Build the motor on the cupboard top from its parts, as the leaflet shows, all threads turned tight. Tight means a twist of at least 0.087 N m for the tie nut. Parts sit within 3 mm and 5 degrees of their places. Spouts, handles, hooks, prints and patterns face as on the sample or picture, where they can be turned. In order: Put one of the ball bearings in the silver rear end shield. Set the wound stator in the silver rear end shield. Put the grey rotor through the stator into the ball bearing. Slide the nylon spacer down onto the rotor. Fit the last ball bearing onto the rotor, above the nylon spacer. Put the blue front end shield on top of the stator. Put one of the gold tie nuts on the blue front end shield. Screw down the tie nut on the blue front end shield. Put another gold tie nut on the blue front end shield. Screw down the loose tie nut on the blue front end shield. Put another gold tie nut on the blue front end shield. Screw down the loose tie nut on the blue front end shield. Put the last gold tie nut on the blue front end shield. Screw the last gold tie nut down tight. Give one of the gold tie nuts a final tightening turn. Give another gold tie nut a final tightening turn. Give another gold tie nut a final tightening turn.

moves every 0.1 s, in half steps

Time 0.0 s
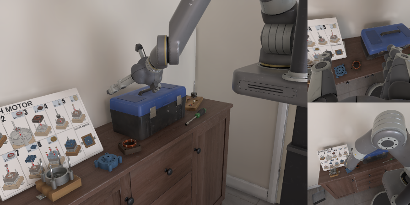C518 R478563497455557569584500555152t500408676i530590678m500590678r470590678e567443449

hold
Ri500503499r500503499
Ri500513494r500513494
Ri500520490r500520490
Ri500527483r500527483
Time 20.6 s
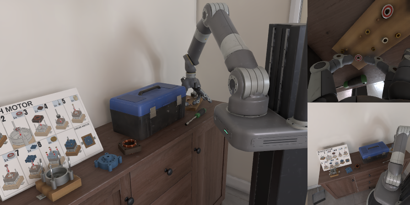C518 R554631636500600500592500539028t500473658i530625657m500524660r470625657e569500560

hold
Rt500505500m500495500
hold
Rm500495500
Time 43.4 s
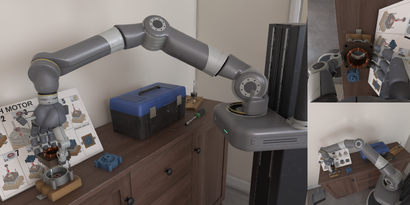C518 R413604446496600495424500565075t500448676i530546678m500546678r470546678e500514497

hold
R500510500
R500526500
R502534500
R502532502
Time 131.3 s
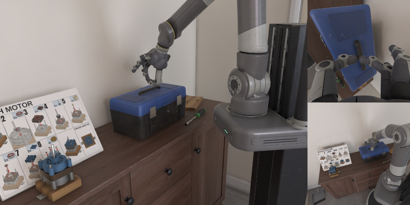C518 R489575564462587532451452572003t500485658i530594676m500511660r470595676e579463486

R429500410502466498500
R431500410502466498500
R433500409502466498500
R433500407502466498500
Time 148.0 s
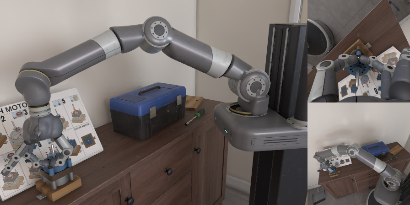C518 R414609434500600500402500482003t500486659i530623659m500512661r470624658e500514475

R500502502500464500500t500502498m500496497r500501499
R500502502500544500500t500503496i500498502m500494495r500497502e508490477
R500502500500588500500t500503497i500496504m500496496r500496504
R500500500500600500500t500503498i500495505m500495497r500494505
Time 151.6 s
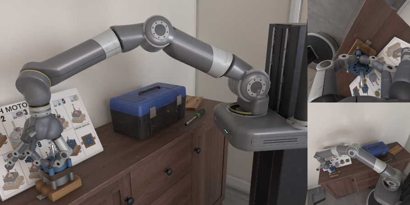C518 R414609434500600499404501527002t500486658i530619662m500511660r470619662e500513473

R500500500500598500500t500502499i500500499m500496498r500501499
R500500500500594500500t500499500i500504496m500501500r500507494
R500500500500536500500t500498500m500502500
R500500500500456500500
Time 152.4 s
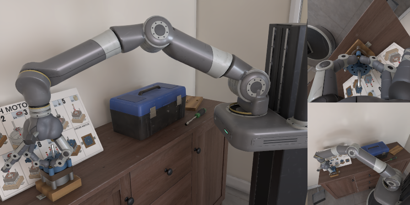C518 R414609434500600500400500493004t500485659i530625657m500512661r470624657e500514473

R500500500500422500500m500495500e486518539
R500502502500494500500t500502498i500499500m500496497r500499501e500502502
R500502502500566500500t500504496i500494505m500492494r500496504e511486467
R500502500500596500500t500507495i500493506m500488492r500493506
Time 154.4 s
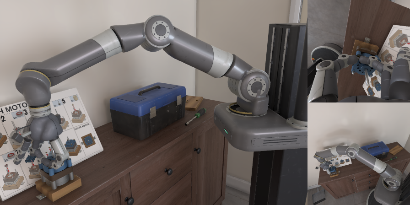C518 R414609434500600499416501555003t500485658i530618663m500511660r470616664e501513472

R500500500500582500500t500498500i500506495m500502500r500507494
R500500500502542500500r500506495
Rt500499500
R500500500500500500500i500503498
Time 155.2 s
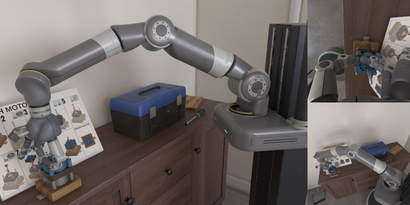C518 R413609434500600500416500554006t500484658i530622660m500513660r470623658e501513470

R500500500500404500500
R500500500500402500500t500504500i500503497m500497500
R502500500500402500500t500505500m500495500e489512531
R500500500500406500500t500505500m500495500e485520549
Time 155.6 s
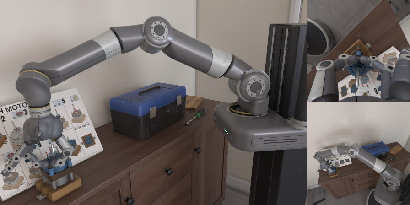C518 R414609434500600500402500482003t500486659i530621660m500512661r470623658e500514475

R500500502500464500500t500502498i500503497m500496497e492510521
R498502502500544500500t500504496i500499500m500492494r500498502e509490475
R500502500500588500500t500506495i500496504m500489493r500493505
R500500500500600500500i500493505r500490508
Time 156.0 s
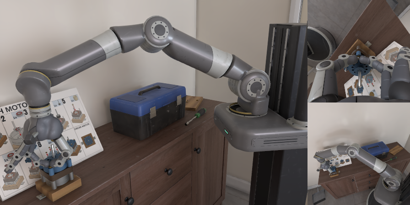C518 R414609434500600500401500516003t500486658i530617664m500512660r470618662e500514474

R500500502500600500500t500504498i500498502m500493497r500497503
R500500502500598500500t500501500i500502498m500499500r500504497
R500500500500578500500t500499500i500505496m500501500r500507495
R500500500500504500500t500498500i500504497m500502500
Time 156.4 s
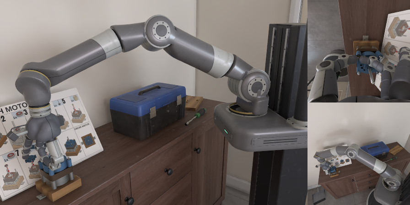C518 R413609434500600500427500569003t500485658i530618663m500512660r470621660e501513470

R500500500500434500500
R500500500500406500500t500499500i500502498r500502499
R500500500500400500500t500502499i500505495m500498500r500503497
R500500500500402500500t500506499m500495500e491508525
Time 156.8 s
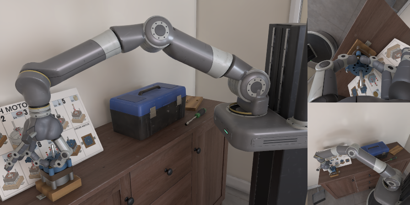C518 R413609434500600500400500504004t500485658i530622659m500512660r470623658e500514473

R502500500500402500500e485518543
R500500502500448500500t500501499i500501499m500498499
R500502502500530500500t500503497i500496503m500493495r500496504e506492483
R500502500500584500500t500505496i500494505m500489493r500493506
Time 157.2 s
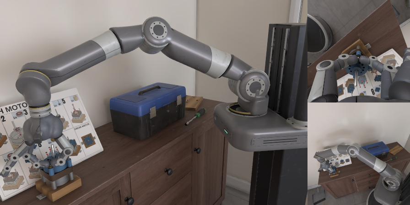C518 R414609434500600500400500492003t500486658i530622659m500511660r470623659e499515476

R500500500500598500500t500506496i500492506r500493506
R500500500500600500500t500505497i500496503m500492496r500497503
R500500500500598500500t500501499i500502498m500498499r500503498
R500500500500588500500t500499500i500505496m500501500r500505496
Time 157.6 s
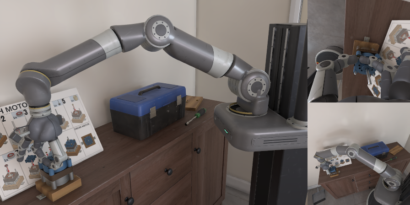C518 R414609434500600500422500563003t500485658i530619661m500511660r470620661e501513472

R500500500500522500500t500498500m500502500
R500500500500444500500
R500500500500408500500t500499500i500502499
R500500500500400500500i500502499r500502498
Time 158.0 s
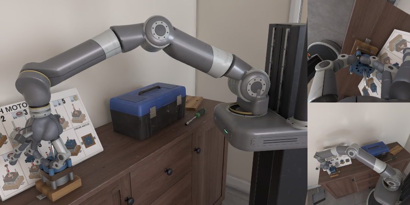C518 R414609434500600500404500528006t500484658i530623658m500513660r470622659e501513472

R500500500500402500500t500506500i500502498m500495500r500503497
R500500500500402500500e488516537
R500500500500434500500t500500499i500501499m500498500
R500502502500512500500t500502498i500500501m500496497r500502498e503498494
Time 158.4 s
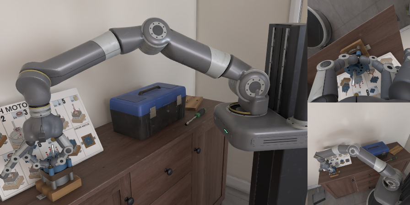C518 R414609434500600500404500474003t500486659i530625657m500512661r470622660e499516478

R500502500500574500500t500503497i500497503m500495496r500499500e511486469
R500500500500596500500i500493506m500494497r500498502
R500500500500600500500i500495504m500495497
R500500500500600500500t500501499i500501499m500498499r500502498
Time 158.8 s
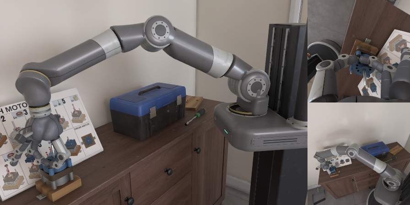C518 R414609434500600500411500545003t500485658i530619661m500511660r470618663e501513472

R500500500500594500500t500499500i500505496m500501500r500503497
R500500500500536500500t500498500m500502500
R500500500500456500500
R500500502500412500500t500499500r500505496
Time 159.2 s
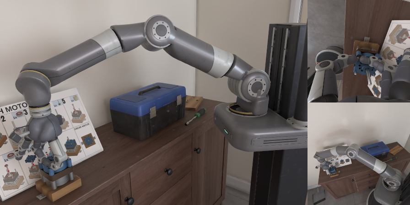C518 R414609434500600499413501549006t500484658i530625657m500513660r470616664e501513470

R500500500500402500500r500506495
R500500498500402500500t500506500m500495500r500508493e492508521
R500500500500402500500e486516537
R500500502500422500500m500499500e486518539
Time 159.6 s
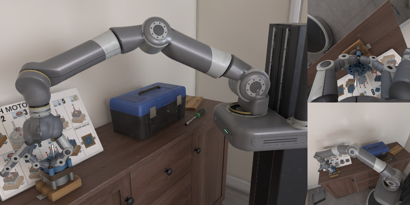C518 R414609434501600500403500477003t500486659i530625657m500512661r470621660e499515476

R500502502500494500500t500502498m500496497r500503497e500502502
R498502502500566500500t500504496i500496503m500492495r500499500e511486467
R498502500500596500500t500506494i500493506m500487492r500495504
R500500502500600500500t500506496i500494505m500489494r500496504
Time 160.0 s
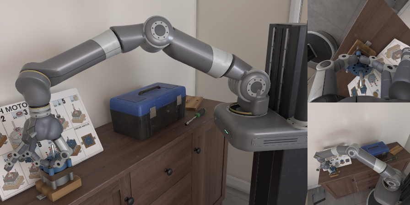C518 R414609434500600499403501523003t500486658i530620661m500512660r470615665e500514473

R500500502500598500500t500503499i500500501m500495498r500501499
R500500502502598500500t500500501i500505496m500501500r500506495
R502500502502576500500t500498500m500503500r500504497
R502502500500534500500r500501499
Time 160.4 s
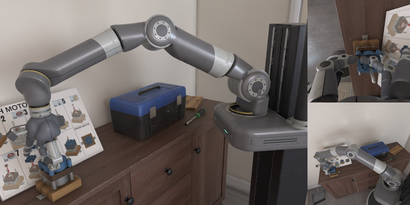C518 R414609434500600500435500576005t500485659i530623659m500513660r470620662e502512469

R500502500500508500500r500501499
Rr500502498
Rr500504497
R500498500500476500500
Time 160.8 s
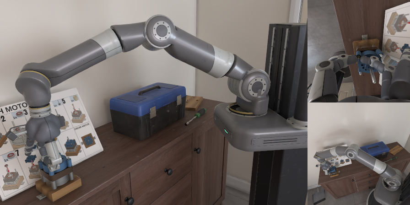C518 R414609434500600500434500575007t500484658i530624658m500514660r470622660e502513469

R500498500500436500500
R500500500500410500500i500501499m500499500r500501499
R500500500500402500500r500502498
R500498500500402500500t500505500m500495500e492508523
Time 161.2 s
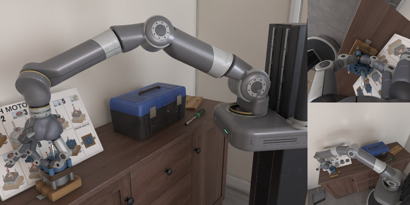C518 R414609434500600500401500516006t500484658i530623658m500514660r470623658e501513472

R500498498500402500500m500495500e488514537
R500500500500412500500t500505500m500495500e485520543
R500500502500480500500t500502497i500501499m500496497r500499501e497504510
R500502502500556500500t500504496i500498502m500492495r500494505e509486471
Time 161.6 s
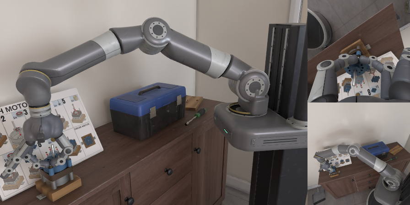C518 R414609434500600500402500482002t500486659i530622659m500512661r470624658e499515477

R500502500500592500500t500507494i500494505m500488492r500493506
R500500500498600500500i500491507r500492506
R500500500498600500500t500503498i500498502m500494497r500499501
R500498500500598500500t500500501i500506495m500500501r500505496
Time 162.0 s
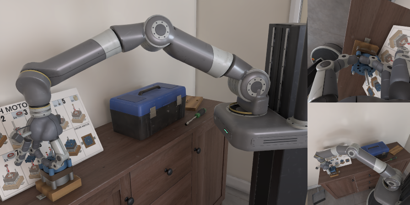C518 R414609434500600499416501555002t500486658i530614666m500511660r470618663e501513472

R500498500502566500500t500498500m500502500
R500500500502488500500
R500500500500424500500m500502500
R500500502500402500500i500504496m500501500r500501499
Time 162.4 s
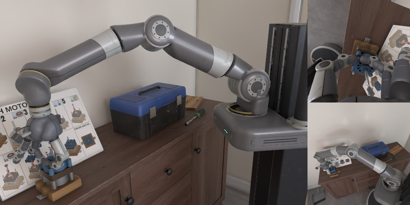C518 R413609434500600500407500538006t500484658i530620662m500513661r470622659e501513471

R500500500500400500500t500504499i500505495m500496499r500502498
R500500498500402500500t500506499m500494499r500502498e489512527
R500500500500406500500e483522545
R500500502500464500500t500502498i500505496m500497497e492510519
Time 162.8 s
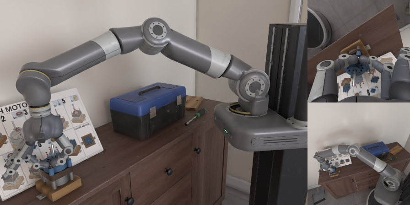C518 R414609434500600500405500470002t500486659i530619662m500512661r470624657e499516478

R500502502500544500500t500504497i500502499m500492495r500494505e509490475
R500500500500588500500t500506495i500497502m500489493r500493506
R500498500500598500500i500492506r500492506
R500500500500600500500t500504497i500496503m500493496r500498502
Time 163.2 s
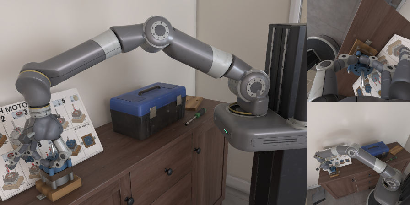C518 R414609434500600500406500534002t500486658i530616664m500511660r470617663e500514473

R500498500500598500500t500501500i500503498m500499500r500504497
R500498500500578500500t500499500i500505496m500501500r500505496
R500500500500504500500t500498500i500504497m500502500
R500500500500434500500
